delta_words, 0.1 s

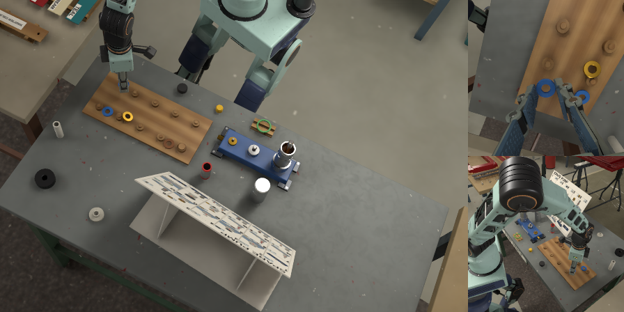R -145 1422 851, 0 100 0, 18 0 -98, 30. Base. Camera 1495, 11 91 40, 99 -12 0

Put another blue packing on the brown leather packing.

R right 26 up 44 near 12 tipaway 1 close 9 B500500500
